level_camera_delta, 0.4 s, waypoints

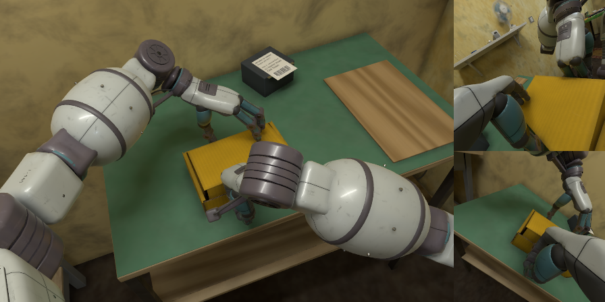R -28 655 367, 5 99 -13, -36 14 92, 0, tips 21 49 153, 30 64 155, 6 62 154. L -47 622 566, 23 97 -3, -97 23 12, 95, tips 22 -1 154, 30 -116 155, 6 -115 155. Base. Camera 710, -8 77 64, 99 10 0

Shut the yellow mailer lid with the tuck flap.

R511473473499500500501t500503499i500498499m500500500 L515492473505499532497t501500499i500502500 B500500500
